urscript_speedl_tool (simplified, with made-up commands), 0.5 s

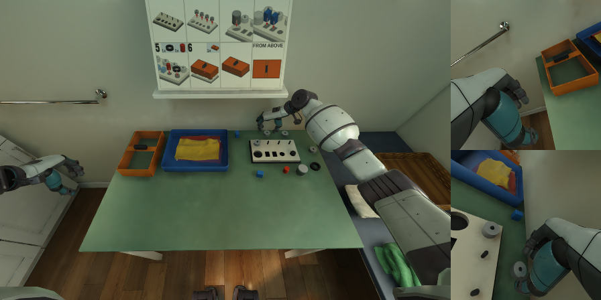R 240 644 651, 5 99 11, -93 1 38, 52, tips 21 22 154, 30 94 155, 5 95 155. L -549 532 268, 0 100 -1, 26 -1 -97, 56, tips 22 -19 154, 30 -96 155, 6 -96 155. Base. Head 0 52. Camera 693, 0 79 61, 100 0 0

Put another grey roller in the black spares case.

right: speedl(in_tool([0.002, 0.000, 0.012, 0.00, 0.00, -0.01]), a=5)
right: rq_move(144)
right: set_thumb([0.000, 0.000, 0.000])
right: set_index([0.000, 0.000, 0.000])
right: set_middle([0.000, 0.000, 0.000])
left: speedl(in_tool([0.000, 0.000, 0.000, 0.00, 0.00, 0.00]), a=5)
left: rq_move(134)
left: set_thumb([0.000, 0.000, 0.000])
left: set_index([0.000, 0.000, 0.000])
left: set_middle([0.000, 0.000, 0.000])
set_base([0.000, 0.000, 0.000])
set_head([0.00, 0.00])
